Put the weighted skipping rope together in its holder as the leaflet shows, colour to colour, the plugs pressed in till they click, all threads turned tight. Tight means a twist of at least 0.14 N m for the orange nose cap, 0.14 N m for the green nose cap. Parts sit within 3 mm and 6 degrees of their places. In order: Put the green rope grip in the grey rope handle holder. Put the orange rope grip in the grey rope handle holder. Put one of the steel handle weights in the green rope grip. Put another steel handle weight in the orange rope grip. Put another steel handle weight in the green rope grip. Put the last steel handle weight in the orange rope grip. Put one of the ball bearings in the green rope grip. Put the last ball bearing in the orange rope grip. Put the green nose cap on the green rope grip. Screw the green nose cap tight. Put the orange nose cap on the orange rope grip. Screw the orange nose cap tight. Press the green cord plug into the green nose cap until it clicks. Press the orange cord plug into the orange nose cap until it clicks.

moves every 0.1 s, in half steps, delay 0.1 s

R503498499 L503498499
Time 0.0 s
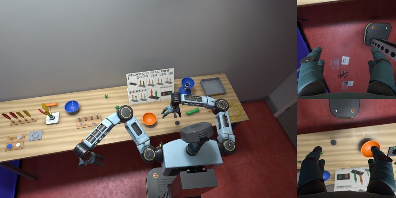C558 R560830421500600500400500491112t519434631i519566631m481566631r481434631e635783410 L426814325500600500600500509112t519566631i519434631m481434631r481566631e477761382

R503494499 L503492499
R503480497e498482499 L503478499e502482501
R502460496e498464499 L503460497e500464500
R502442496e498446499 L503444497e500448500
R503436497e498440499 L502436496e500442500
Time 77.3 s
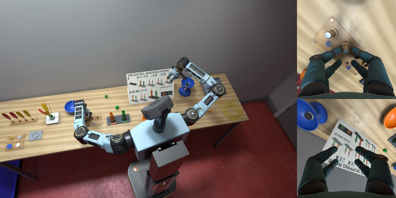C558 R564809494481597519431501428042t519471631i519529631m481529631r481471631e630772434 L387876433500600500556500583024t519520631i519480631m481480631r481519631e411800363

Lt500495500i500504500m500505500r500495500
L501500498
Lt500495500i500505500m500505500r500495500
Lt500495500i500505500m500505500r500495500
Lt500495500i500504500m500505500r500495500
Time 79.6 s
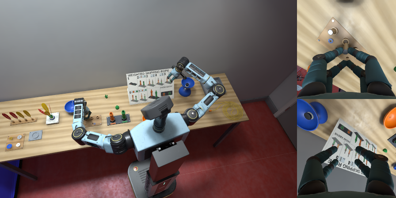C558 R564809494482597519431500428042t519471631i519529631m481529631r481471631e630772434 L390865432498600500564501577007t519509630i519486631m481495629r481505630e408796358

L615438488498598519500
L625442500500604520500
L631440516503604517500
L634436530506604516500
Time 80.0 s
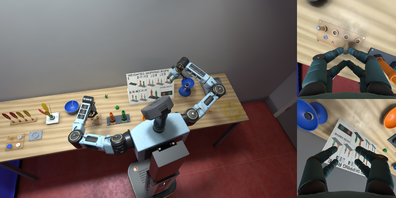C558 R564809494481597519431500428042t519471631i519529631m481529631r481471631e630772434 L404857431489599503589508544007t519509630i519486631m481495629r481505630e406793354

L636436540508602512500
L637438542507602508500
L641440533499598502500e512486556
L644444521491594496500
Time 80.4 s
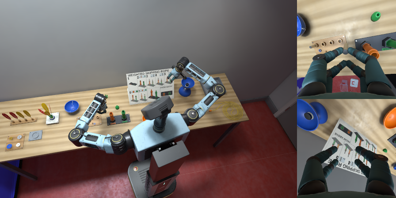C558 R564809494482597519431500428042t519471631i519529631m481529631r481471631e630772434 L427846437486598514598516486007t519509630i519486631m481495629r481505630e407792359

L645450504481590494500
L644460493474584490500
L627478487472572489500
L608498485474560490500
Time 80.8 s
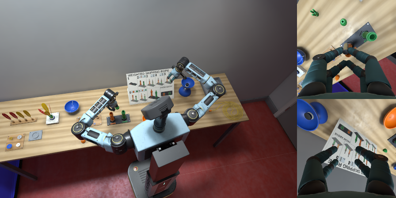C558 R564809494482597519431501428042t519471631i519529631m481529631r481471631e630772434 L446840439494599511584511446007t519509630i519486631m481495629r481505630e410790368

L571522488482540492500
L542534490
L518530495t500483492i500528484
L506520496
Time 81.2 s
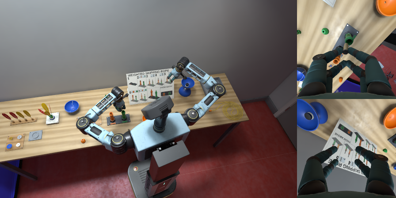C558 R564809495481597519431500428042t519471631i519529631m481529631r481471631e630772434 L460841437499600500567501426007t519509630i519486631m481495629r481505630e414791376

hold
L499502497500500500500
hold
hold
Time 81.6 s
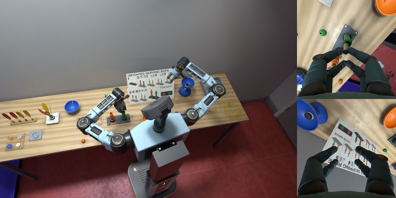C558 R564809494481596519431500428042t519471631i519529631m481529631r481471631e630772434 L461843437500600499566500425007t519509630i519486630m481495629r481505630e415792376

hold
L502500496
L505502494503500503500
L510502492504500506500
L508506493
L505510494
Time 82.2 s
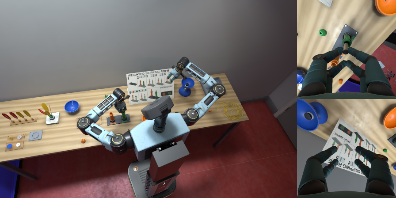C558 R564809494481597519431500428042t519471631i519529631m481529631r481471631e630772434 L461844436498600501566502425007t519509630i519486630m481495629r481505630e415793376

L502514496
L502514496
L499514497
L499514497
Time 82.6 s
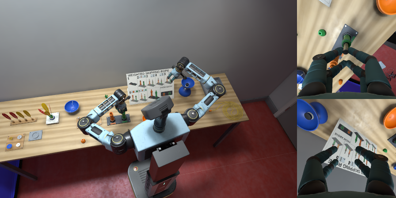C558 R564809494481597519431500428042t519471631i519529631m481529631r481471631e630772434 L462846436497600501566503425007t519509630i519486630m481495629r481505630e415793376

L499516497
L499516497
L499516497
L499516497
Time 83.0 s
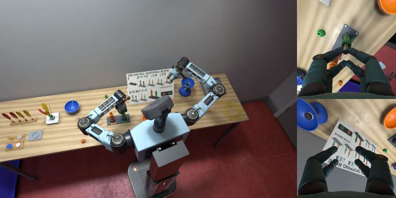C558 R564809494481596519431500428042t519471631i519529631m481529631r481471631e630772434 L462848436497600501566503425007t519509630i519486630m481495629r481505630e415794376

L499514497
L501514498
L501512498
hold
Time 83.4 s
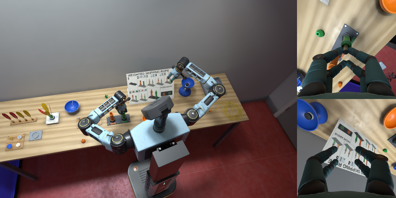C558 R564809494481596519431500428042t519471631i519529631m481529631r481471631e630772434 L462851436497600501566503425007t519509630i519486630m481495629r481505630e416795376

L499504497
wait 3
Lt500491496i500517493m500514493r500486493
Lt500499500i500502500m500501500r500499500
Lt500502500i500498500m500498500r500502500
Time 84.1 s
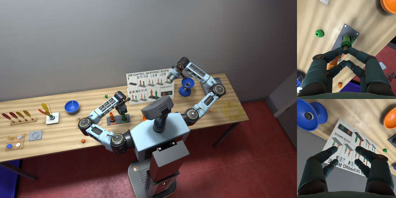C558 R564809494481596519431500428042t519471631i519529631m481529631r481471631e630772434 L462852436497600501566503425007t519509630i519486631m481495630r481505630e416796376

Lt500504500i500496500m500496500r500504500
Lt500509500i500492500m500489500r500511500
Lt500509500i500491499m500489500r500511500
Lt500506501i500496500m500490501r500510501
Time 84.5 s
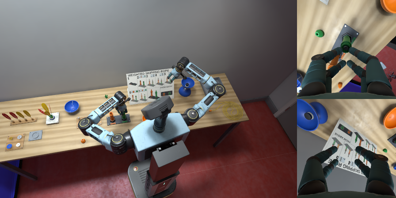C558 R564809494481596519431500428042t519471631i519529631m481529631r481471631e630772434 L462852436497600501566503425020t519516631i519480631m481488630r481512630e416795376

Lt500502500i500501500
hold
hold
L491476496500496500500r500501500
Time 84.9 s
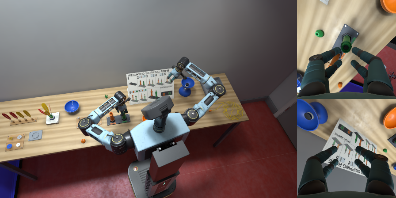C558 R564809494481596519431500428042t519471631i519529631m481529631r481471631e630772434 L462852436497600501566503425025t519520631i519479631m481481631r481519631e416795376

L476458494501490498500m500499500
L437454489502472496500
L399466485501456494500
L365484483501440494500
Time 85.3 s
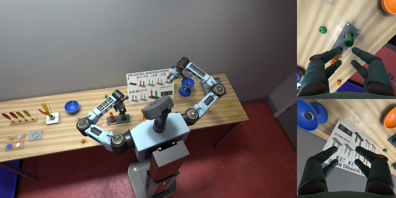C558 R564809495481596518431500428042t519471631i519529631m481529631r481471631e630772434 L457847436498600501572502430024t519520631i519480631m481480631r481520631e414794374

L349496480501432494500
L343506479500428496500
L343516479497428497500
L345526478495428498500
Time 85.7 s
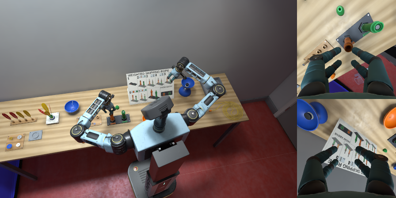C558 R564809494481596519431500428042t519471631i519529631m481529631r481471631e630772434 L435846433501600501591499459024t519520631i519480631m481480631r481520631e408791362

L345534478492428499500
L347538479489426500500
L346540481489424500500
L348540482493422501500
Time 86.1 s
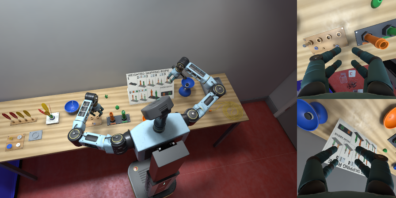C558 R564809494481596519431500428042t519471631i519529631m481529631r481471631e630772434 L412851431503600497600496496024t519520631i519480631m481480631r481520631e406791356

L349540484497420503500
L349538489501416507500
L354538493504414511500
L375546494504426511500
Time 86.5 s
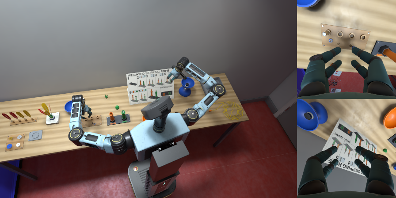C558 R564809494481596519431501428042t519471631i519529631m481529631r481471631e630772434 L388857429504600497592497538024t519520631i519480631m481480631r481520631e407792357

L405558496505442509500
L442562498503462508500
L470558499
L489540500
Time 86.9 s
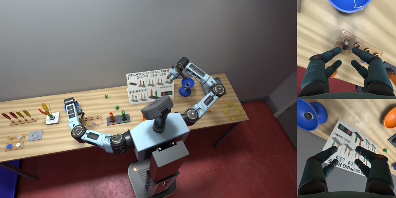C558 R564809494482597519431501428042t519471631i519529631m481529631r481471631e630772434 L373865429502600499576499564024t519520631i519480631m481480631r481520631e409794363

hold
hold
hold
hold
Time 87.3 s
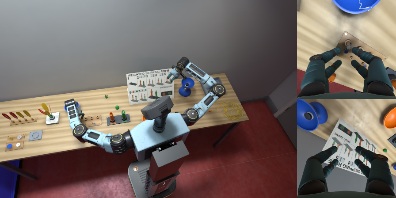C558 R564809494481597519431501428042t519471631i519529631m481529631r481471631e630772434 L372869429500600499575500566024t519520631i519480631m481480631r481520631e410796365

hold
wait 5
L508514501503500499500
L512528503
L512538503
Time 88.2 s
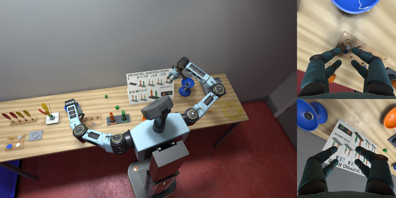C558 R564809494481597519431501428042t519471631i519529631m481529631r481471631e630772434 L373870429500600500575500566024t519520631i519480631m481480631r481520631e410796365

L506538501
L504526500
hold
hold
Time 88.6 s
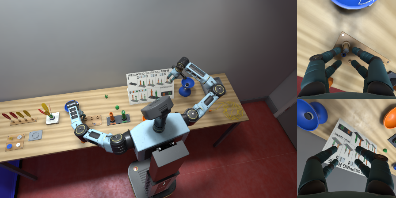C558 R564809494482597519431501428042t519471631i519529631m481529631r481471631e630772434 L374876430500600500575499566024t519520631i519480631m481480631r481520631e412799366

L502500496
hold
hold
L501500498t500496500i500505500m500505500r500495500
hold
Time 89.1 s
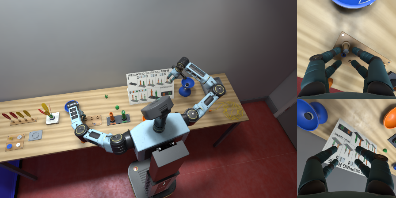C558 R564809494481597519431501428042t519471631i519529631m481529631r481471631e630772434 L374876430500600501575499566024t519520631i519480631m481480631r481520631e412799366

L501500498t500496500i500505500r500495500
Lt500496500i500505500m500505500r500495500
Lt500496500i500505500m500505500r500495500
Lt500496500i500505500m500505500r500495500
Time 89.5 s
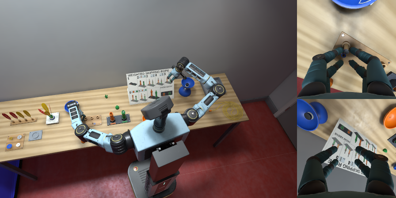C558 R564809494481597519431501428042t519471631i519529631m481529631r481471631e630772434 L374876430500600501575499566013t519515631i519486631m481486631r481514631e412799367

Lt500500501i500501500m500505500r500495500
Lt500501500m500505500r500495500
Lm500505500r500495500
Li500500499m500505500r500495500
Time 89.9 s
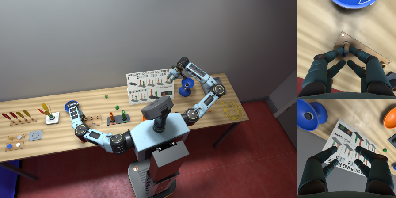C558 R564809494481597519431501428042t519471631i519529631m481529631r481471631e630772434 L374876430500600501575499566012t519514632i519486632m481491631r481508631e412799367

Lt500495499i500507498m500504498r500495498
Lt500488495i500517492m500514492r500485491
Lt500482491i500527486m500523485r500476484
Lt500481491i500528484m500525484r500475483
hold
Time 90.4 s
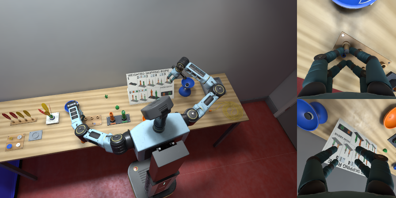C558 R564809494482597519431501428042t519471631i519529631m481529631r481471631e630772434 L374876430500600501575499566007t519512630i519488631m481494630r481505630e412799367

Lt500483492
L501494498
L501474498
L505448498500502500500
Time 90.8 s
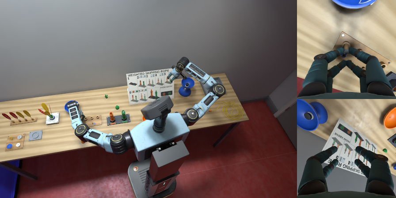C558 R564809494482597519431501428042t519471631i519529631m481529631r481471631e630772434 L374876430500600500575499566007t519511630i519488631m481494630r481504630e412799367

L522422499500514500500
L547406499500528500500
L579408501500552500500
L607418500500572500500
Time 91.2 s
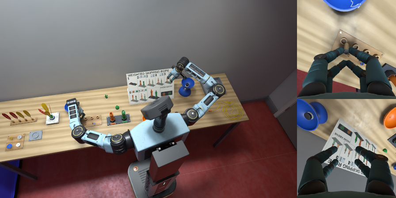C558 R564809494482597519431500428042t519471631i519529631m481529631r481471631e630772434 L379864430500600501582500557007t519511630i519488631m481494630r481504630e408794360

L627428501498590499500
L635434502498598499500
L640436502498602499500
L640438502499604497500
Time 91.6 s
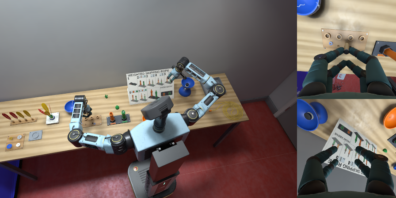C558 R564809494481597518431500428042t519471631i519529631m481529631r481471631e630772434 L398853431499600500599501513007t519511630i519488631m481494630r481504630e406791354

L640438502499604497500
L640438502499604497500
L637438503499600497500
L633442503498596499500
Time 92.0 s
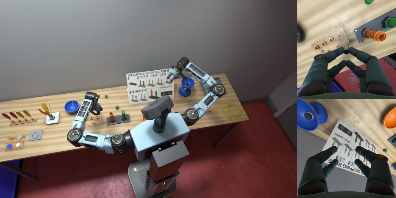C558 R564809494482597519431500428042t519471631i519529631m481529631r481471631e630772434 L416845431500600500594500466007t519511630i519488631m481494630r481504630e405789355

L617462503498584499500
L598484501498568499500
L566512499499546497500
L538528498
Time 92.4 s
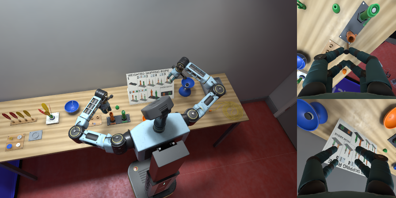C558 R564809494481597519431500428042t519471631i519529631m481529631r481471631e630772434 L434840432500600500572500430007t519511630i519488631m481494630r481504630e407789360

L517528497
hold
hold
hold
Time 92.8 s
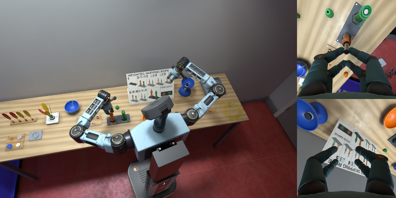C558 R564809494481597519431500428042t519471631i519529631m481529631r481471631e630772434 L437843432501600499566499425007t519511630i519488631m481494630r481504630e407791361

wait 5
L499498497
Lt500484492i500529483
hold
L498500499
hold
L499500497
hold
hold
L501500498501500503500
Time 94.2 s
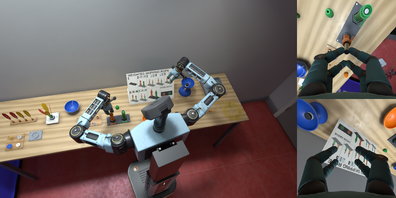C558 R564809494481597519431500428042t519471631i519529631m481529631r481471631e630772434 L437844432501600499566499425007t519511630i519489631m481494630r481504630e407791361

L503502499502500505500
L503506499
L501510498
L501514498501500503500
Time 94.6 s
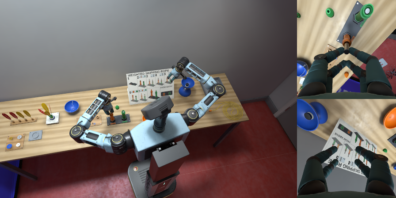C558 R564809494481597519431500428042t519471631i519529631m481529631r481471631e630772434 L437844432499600500566501425007t519511630i519489631m481494630r481504630e408791361

L499514497
L501514498
L501514498
L501516498
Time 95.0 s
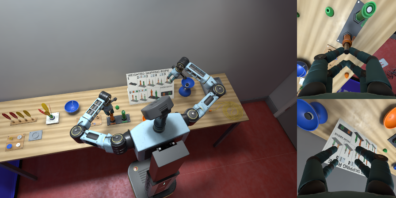C558 R564809494481597519431500428042t519471631i519529631m481529631r481471631e630772434 L437847432498600500566502425007t519511630i519489631m481494630r481504630e408792361

L499516497
L499516497
L499514497e500500500
L501514498e501500503
